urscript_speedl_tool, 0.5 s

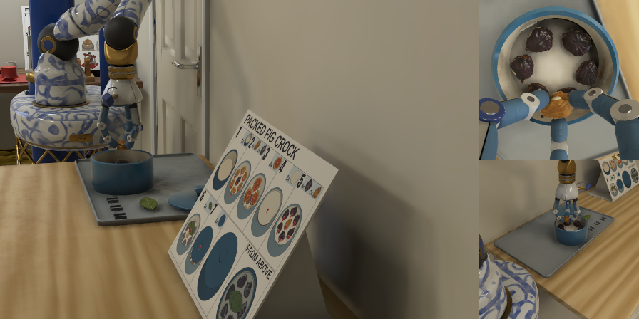R -265 432 1807, 0 100 1, -75 -1 67, 24, tips 0 -20 146, 17 10 146, -18 10 146. Base. Camera 1341, 0 25 97, 100 -1 0

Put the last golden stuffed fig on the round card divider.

speedl(in_tool([0.024, -0.020, 0.050, 0.00, 0.00, 0.15]), a=5)
rq_move(238)
set_thumb([0.000, 0.000, 0.000])
set_index([0.000, 0.000, 0.000])
set_middle([0.000, 0.000, 0.000])
set_base([0.000, 0.000, 0.000])
